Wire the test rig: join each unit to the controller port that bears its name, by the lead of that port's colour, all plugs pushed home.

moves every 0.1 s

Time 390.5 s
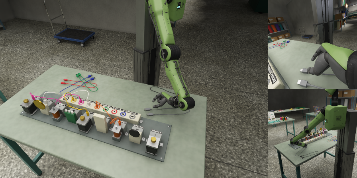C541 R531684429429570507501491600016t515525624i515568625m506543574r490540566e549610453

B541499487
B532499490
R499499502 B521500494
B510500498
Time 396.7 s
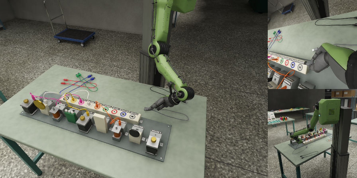C541 R521671409416548475515566574003t516536624i516562626m507545563r490543555e531607460

R494492492472508499500t501514495i502485495
R493491491472507497500t501516494i502483494
R493491491472505495500t501518493i503482493
R493491491472504493500t502520493i504480492
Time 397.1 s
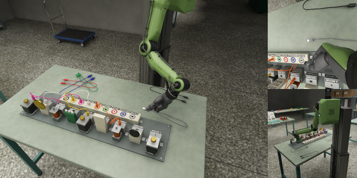C541 R518667405415539465525589538002t516536624i515562625m507545563r490543555e518608467

R493491490473503491500
R492491489473502489500t502517494i503482494
R491491489474500487500t501515495i501484495
R491492488475498485500t501517494i501483494
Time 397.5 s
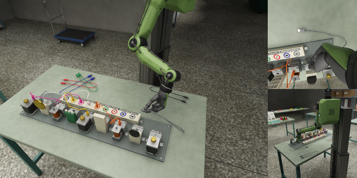C541 R516664401419536455539592504002t516536624i517561626m507545563r490543555e502604474

R491493487478497483500t502515495i502484495
R492496487482495482500t501513496i502486495
R492499487486494482500t501508498i501490497
R492501488489494482500t501511497i502488496
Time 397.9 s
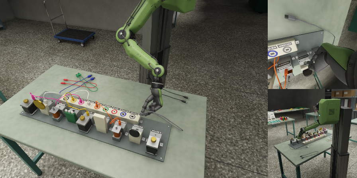C541 R512661394433540437564574480003t516536625i515561626m507545563r490543555e485593476

R492502488492494482500t501510497i501490497
R492503488494494482500i501491497
R492503488496494482500
R492503489498495482500
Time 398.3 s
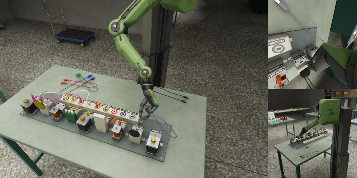C541 R509663388451550428583552480003t516536625i515562626m507545563r490543555e477583473

R492502489499496481500
R492502488500498480500
R492501489501499479500
R492500490501500478500
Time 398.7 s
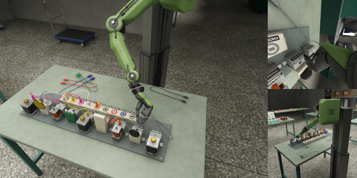C541 R506664383470562427595525483003t516536625i515562625m507545563r490543555e475578470

R492499492501500480500
R493498495501500483500
R495497497501500489500
R498498499500500495500
